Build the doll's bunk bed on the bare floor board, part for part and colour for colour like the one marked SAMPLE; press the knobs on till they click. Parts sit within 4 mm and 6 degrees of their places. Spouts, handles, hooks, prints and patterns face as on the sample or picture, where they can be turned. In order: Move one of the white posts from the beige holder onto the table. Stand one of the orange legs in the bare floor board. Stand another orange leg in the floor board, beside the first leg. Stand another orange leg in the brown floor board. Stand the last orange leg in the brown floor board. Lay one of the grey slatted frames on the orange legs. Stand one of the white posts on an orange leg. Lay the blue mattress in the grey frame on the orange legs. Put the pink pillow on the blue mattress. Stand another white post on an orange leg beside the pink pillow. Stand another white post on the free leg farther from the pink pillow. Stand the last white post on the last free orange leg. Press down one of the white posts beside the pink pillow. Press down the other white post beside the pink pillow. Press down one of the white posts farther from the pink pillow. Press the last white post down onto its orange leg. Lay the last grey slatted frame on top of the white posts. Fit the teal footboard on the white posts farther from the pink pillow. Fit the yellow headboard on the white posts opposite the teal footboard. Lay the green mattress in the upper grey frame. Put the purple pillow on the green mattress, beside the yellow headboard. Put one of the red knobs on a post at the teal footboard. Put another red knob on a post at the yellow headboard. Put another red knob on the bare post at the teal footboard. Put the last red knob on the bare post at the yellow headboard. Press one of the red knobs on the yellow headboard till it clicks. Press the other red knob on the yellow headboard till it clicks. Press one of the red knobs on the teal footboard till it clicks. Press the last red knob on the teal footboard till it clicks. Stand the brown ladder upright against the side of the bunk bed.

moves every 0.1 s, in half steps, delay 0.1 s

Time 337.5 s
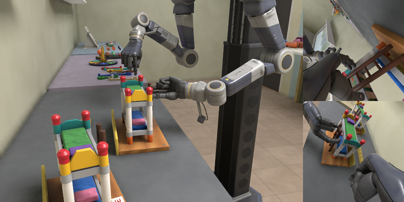C518 R481561529500600499469500405000t521544580i517548625m506543574r490540566l478539559e544554579 L498571482401500483517495402067t514496624i524415626m507414625r490458560l478460554e617544497

Lr500500502l500500502
L504500501t500499500r500500502
L516500503
L530498505r500500502l501500501
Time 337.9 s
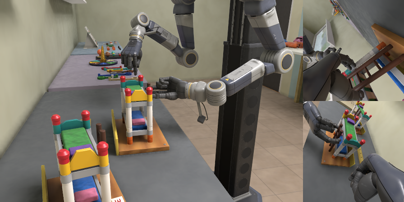C518 R481561529500600499469500405000t521544580i517548625m506543574r490540566l478539559e544554579 L498571482401500483517495402064t515493624i524414626m506414626r490459564l478461558e618543497

L539494507
L539488507r500501501
L529472506
L523456507
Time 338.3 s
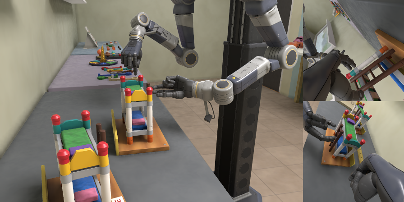C518 R481561530500600499469500405000t521544580i517548625m506543574r490540566l478539559e544554579 L506569483401500483517495402064t515493624i524414626m506414626r490459566l479461559e624539500

L537448516e536466523
L554446526
L565446532
L565452532
